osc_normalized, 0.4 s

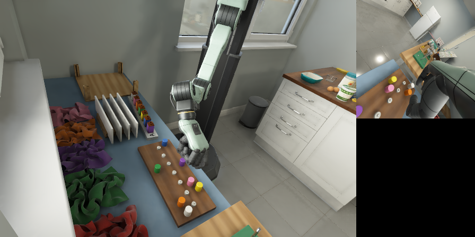R 753 94 157, 24 -9 -97, 47 88 4, 18, tips 23 30 129, 23 81 130, 9 52 90, -13 48 79. Base. Camera 1262 152 709, -79 -20 -58, -36 92 17

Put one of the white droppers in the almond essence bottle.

[0.300, 0.335, -0.282, -0.046, -0.094, 0.297, 0.70, 0.000, 0.000, 0.000, 0.000, 0.000, 0.000, -0.008, 0.000, -0.002, 0.000, 0.000, 0.000, 0.000, 0.000, 0.000]
